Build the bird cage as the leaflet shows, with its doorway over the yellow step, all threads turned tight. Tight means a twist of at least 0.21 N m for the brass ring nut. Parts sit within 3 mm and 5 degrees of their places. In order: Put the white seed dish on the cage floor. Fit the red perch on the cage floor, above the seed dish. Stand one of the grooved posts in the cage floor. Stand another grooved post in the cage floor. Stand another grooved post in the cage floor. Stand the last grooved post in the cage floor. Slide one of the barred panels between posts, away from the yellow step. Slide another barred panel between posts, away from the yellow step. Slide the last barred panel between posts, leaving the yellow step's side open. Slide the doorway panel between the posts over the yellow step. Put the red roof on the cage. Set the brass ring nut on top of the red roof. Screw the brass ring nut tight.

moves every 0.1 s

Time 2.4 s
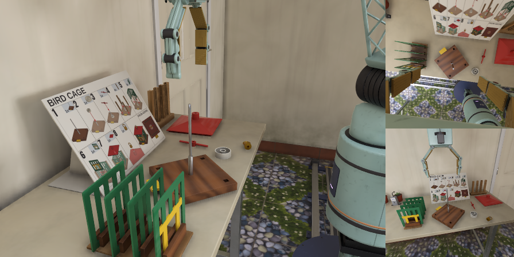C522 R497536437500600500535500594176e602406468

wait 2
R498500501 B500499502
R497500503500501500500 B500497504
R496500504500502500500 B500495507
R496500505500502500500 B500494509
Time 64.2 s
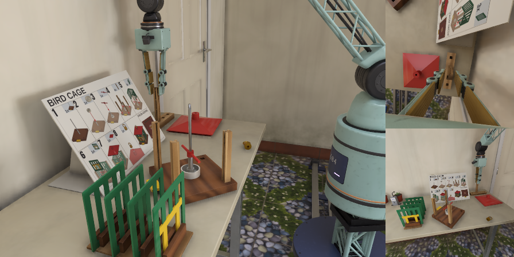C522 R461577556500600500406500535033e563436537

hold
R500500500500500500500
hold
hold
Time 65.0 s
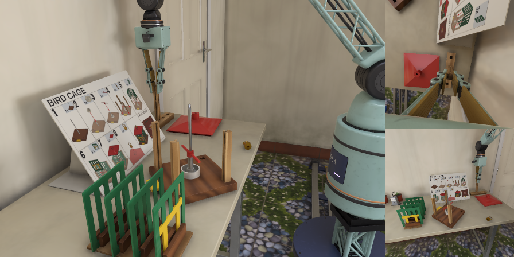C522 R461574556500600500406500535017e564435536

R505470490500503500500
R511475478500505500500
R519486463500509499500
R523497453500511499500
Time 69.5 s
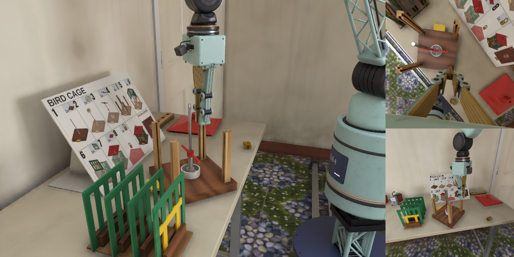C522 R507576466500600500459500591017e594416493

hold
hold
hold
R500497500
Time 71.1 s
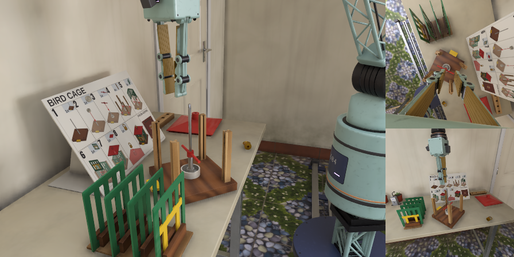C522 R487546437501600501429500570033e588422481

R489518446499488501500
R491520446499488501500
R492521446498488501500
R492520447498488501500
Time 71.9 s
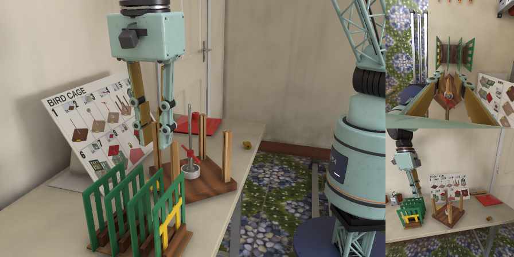C522 R479562392501600501409500541033e573444453

R495519470498494501500
R497518483498496501500
R498511494
R499505497
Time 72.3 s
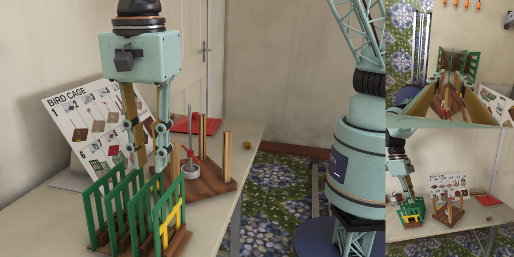C522 R478569383501600501406500535033e570450447

hold
hold
hold
R500509500500500500491
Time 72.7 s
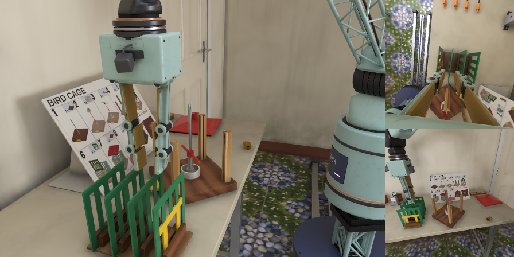C522 R478569383500600500406500535033e570449448

R501518499
R500522499
R500520499
R500518500
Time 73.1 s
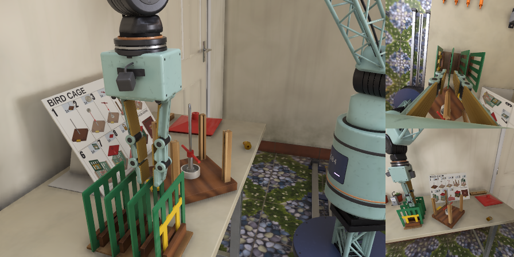C522 R478577383500600500406500535024e568452446

R501516500
R500509500
hold
hold
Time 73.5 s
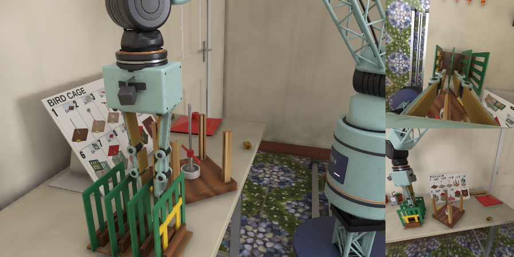C522 R478582383500600500406500535024e567453445

hold
R500500500500500500476
hold
hold
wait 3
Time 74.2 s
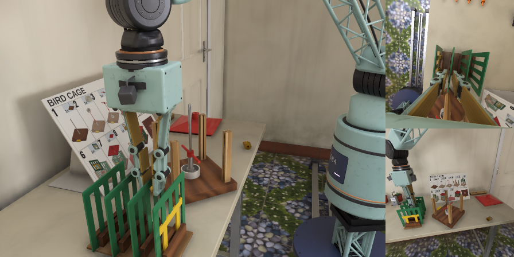C522 R478582383500600500406500535011e567453446

hold
hold
R500494500
R500485500
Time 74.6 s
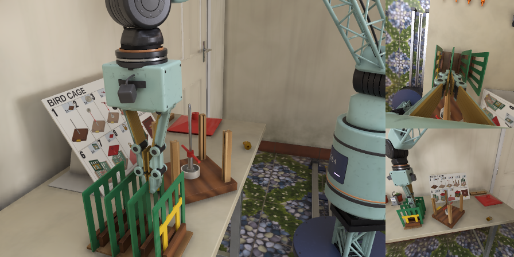C522 R478580383500600500406500535002e567453446

R500475500
R500471500
R500465502
R500458504500501500500
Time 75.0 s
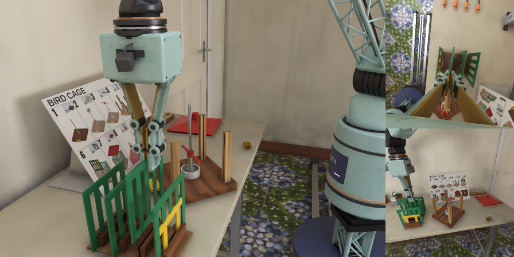C522 R478567383500600500406500535001e570449448

R499453510500503500500
R498451517500505500500
R497454524501507499500
R497458531501509499500
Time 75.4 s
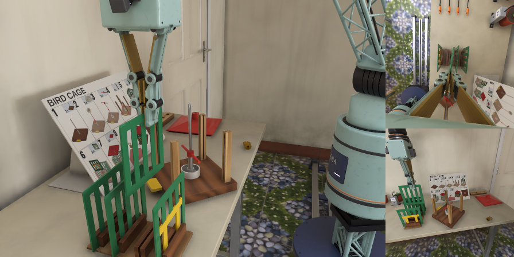C522 R477546391499600500410500543001e574442454

R496466538501511499500
R495471544500512499500
R496477547500513499500
R499480549501514499500
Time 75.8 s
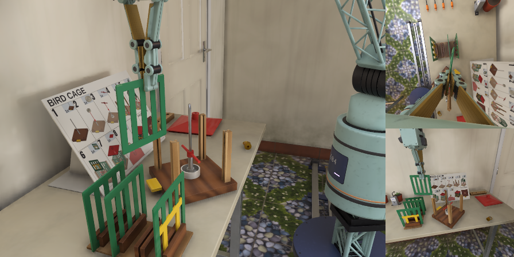C522 R476534410500600499420501559001e578434466

R503484550502514500500
R507489552502515500500
R512493552501515500500
R517497550501514499500
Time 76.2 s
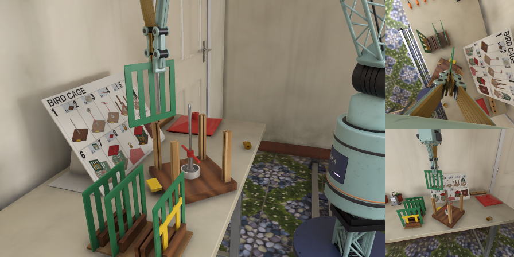C522 R479530433499600498435501576001e585424479

R521501548502514499500
R523505548502514499500
R524507545502513499500
R523507541501512499500
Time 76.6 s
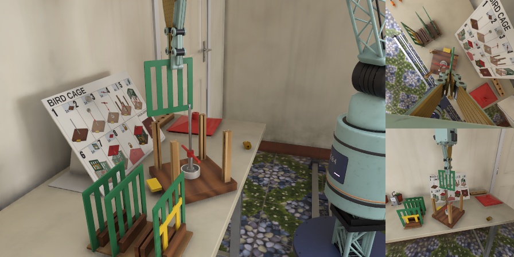C522 R490532453499600499452501588001e596416490

R517509531502509499500
R510512519502505499500
R505512509502503499500
R502507503
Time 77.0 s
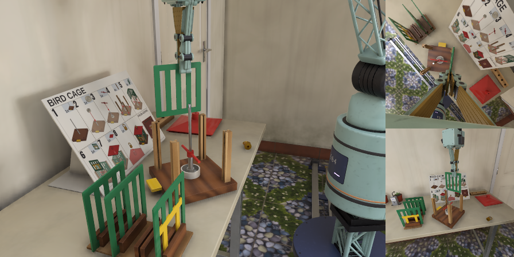C522 R494537460500600500459500591001e600413495

R501502500
hold
hold
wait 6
R499502500
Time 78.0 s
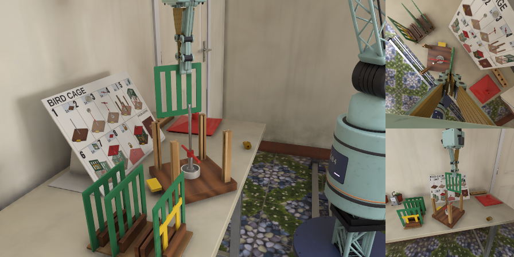C522 R494537460500600500459500591001e600413494

R499505500
R499508500
R500508500
R500508500
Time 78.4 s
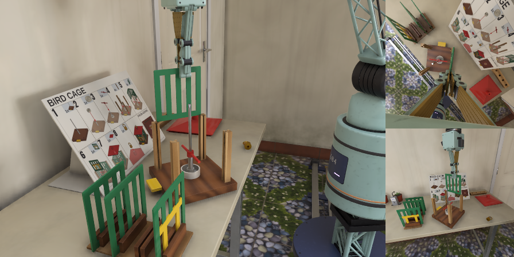C522 R494540460500600500459500591001e599414494

R500509500
R500515500
R500523500
R500532500
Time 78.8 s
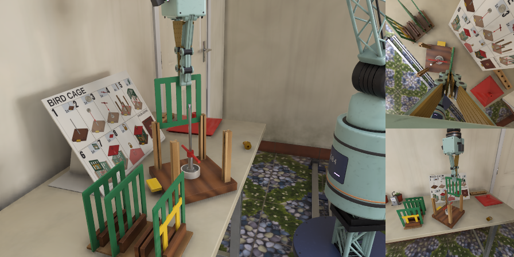C522 R494547460500600500459500591001e596415493

R500538500
R500542500
R500541500
R500538500499500501500
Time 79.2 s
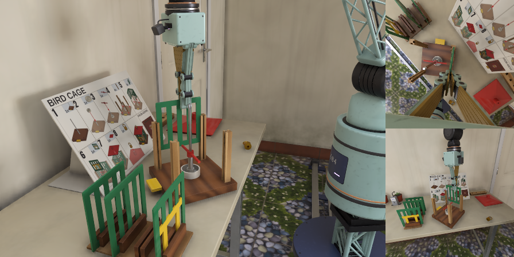C522 R494564460501600501459500591001e590419491

R500533500
R500523500
R500516500
R500510500
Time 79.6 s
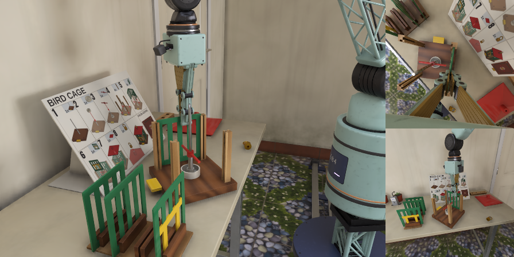C522 R494576460500600500459500591001e585422490

R500507500
hold
hold
R501503500500500500518
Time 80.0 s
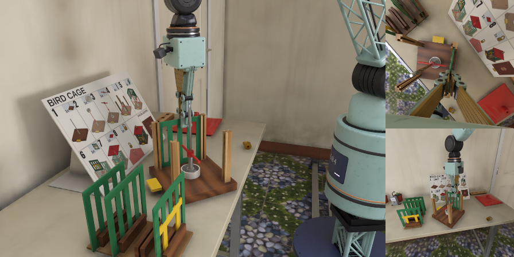C522 R493577460500600500459500591001e584422490

hold
hold
R500501500
hold
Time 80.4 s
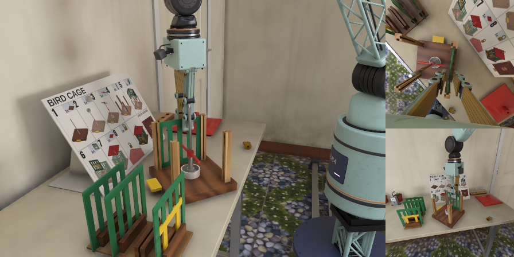C522 R494578460500600500459500591024e584423489

hold
R500493500
R500482500
R499470499500499500500
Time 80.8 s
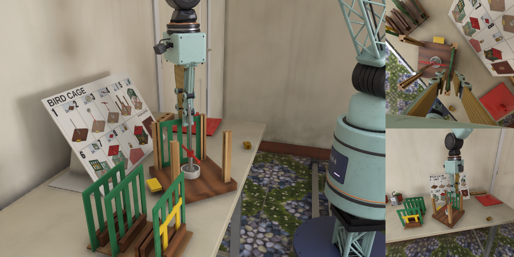C522 R494573460500600500459500591024e586421490

R495462497500498500500
R486461492500495499500
R473465484500491499500
R466474473500487499500
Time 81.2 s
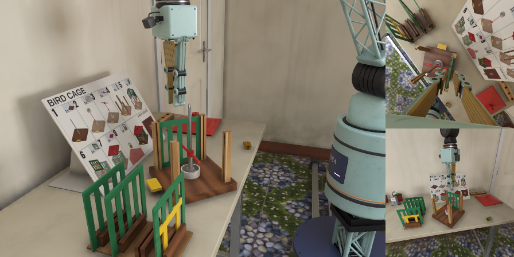C522 R486556455500600499449501586024e588420490

R467484462501485500500
R472495454500484501500
R479503449500484501500
R484508448500485501500
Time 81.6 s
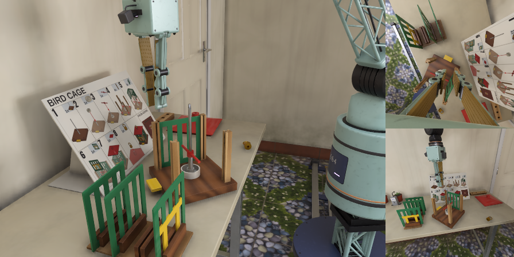C522 R475554436501600501431500572024e578429480

R488511446499485501500
R489513446499486501500
R490514446498486501500
R491515446498486501500
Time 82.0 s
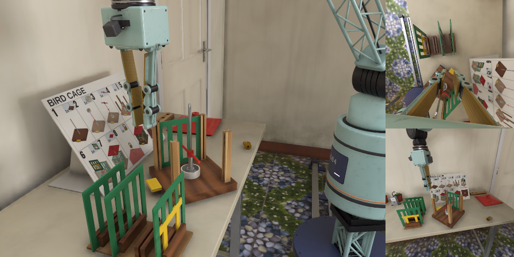C522 R470559413501600501417500556024e570439466

R492514447499486501500
R492514449499486501500
R493515453498487501500
R494515463498490501500
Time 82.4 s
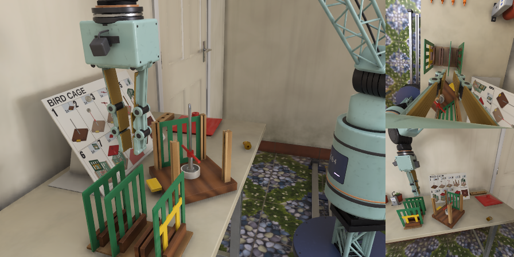C522 R467565392501600501408500539024e564451453

R496516477498495501500
R498513489498498501500
R499507497498499501500
R500502499
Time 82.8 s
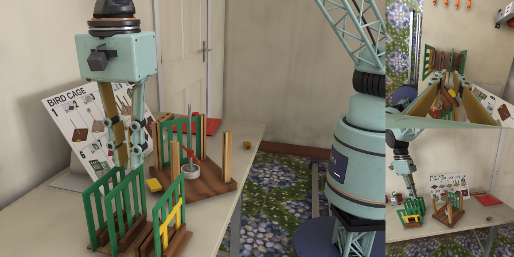C522 R466569387500600500406500535024e562456449

hold
R500500500500500500500
hold
hold
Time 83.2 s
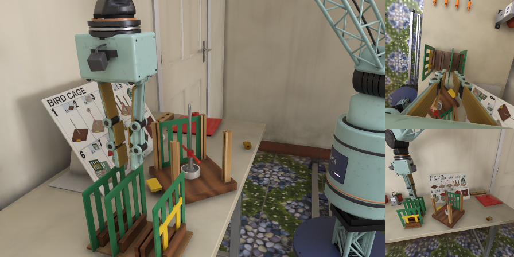C522 R466569387500600500406500535024e562456449

R500508500
R500517499500499500500
R500522499
R501521500
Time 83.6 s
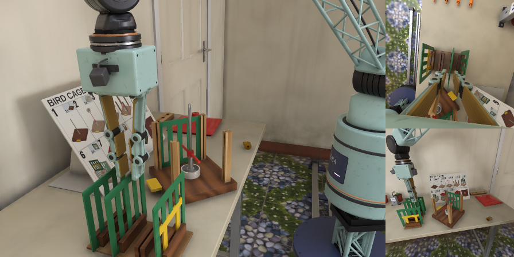C522 R466576387500600500406500534024e561458448

R500519500
R500516500
R500509500
hold
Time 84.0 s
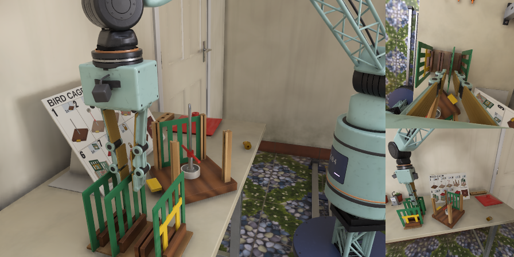C522 R466582387500600500406500534024e560459447

hold
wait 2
R500500500500500500476
hold
hold
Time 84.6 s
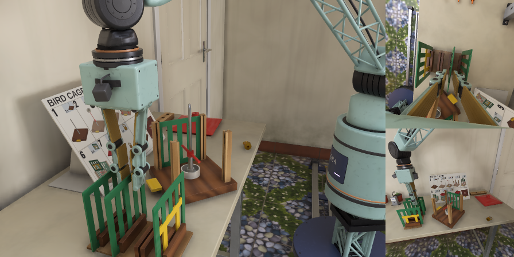C522 R466582387500600500406500534015e560459447

hold
hold
hold
R500495500
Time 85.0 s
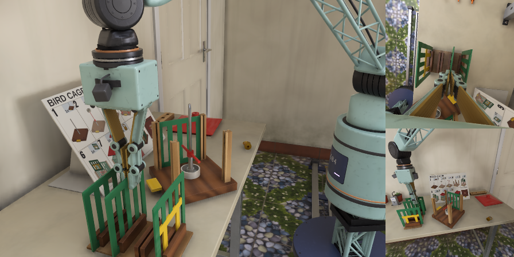C522 R466582387500600500406500534002e560459447

R500485500
R500475500
R500471501
R502468504500499500500
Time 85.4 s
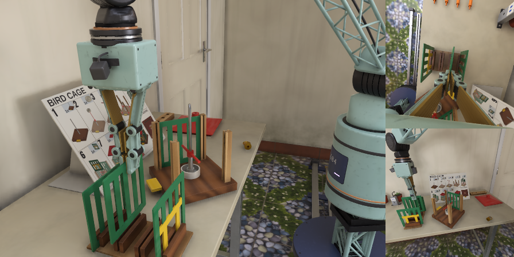C522 R466571387500600500406500534002e562456449

R504461510500497500500
R508456519500495500500
R512459527500493499500
R515463534500491499500
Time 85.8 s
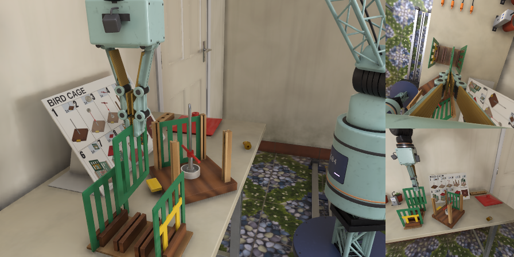C522 R469555395499600499404499527002e569446456

R516466537501490499500
R517467539501489499500
R517468539501489498500
R517467539502490498500
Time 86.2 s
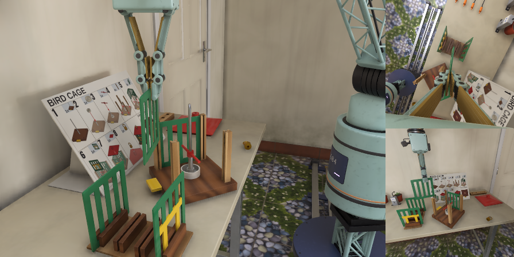C522 R478539413499600499400499510002e579432468

R516468539502490499500
R517468539502489499500
R517468539501489499500
R518470539501489499500
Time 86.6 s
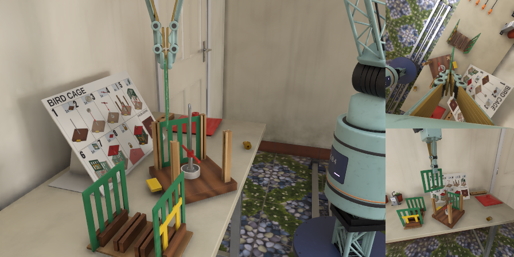C522 R484527428499600499400499495002e590421479

R521472540502488499500
R525478540502487499500
R530486539502486498500
R534501534501486498500
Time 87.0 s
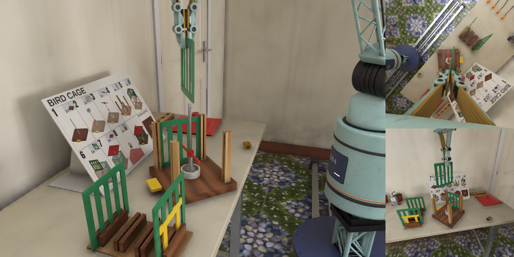C522 R497518447499600499404499474002e604412490

R537518524501487499500
R535530516502490499500
R529535510502492499500
R518532506501494498500
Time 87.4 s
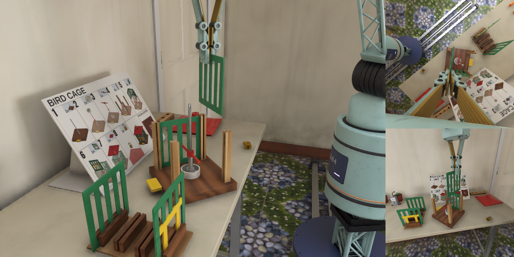C522 R511531453499600500408499460002e615407495

R509525503
R502516501
R501508500500500500500
hold
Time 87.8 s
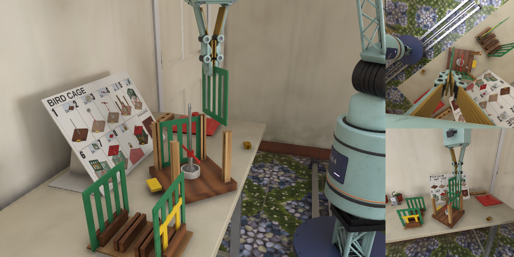C522 R512537454500600500409500458002e613407494

hold
hold
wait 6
R500503500
R500506500
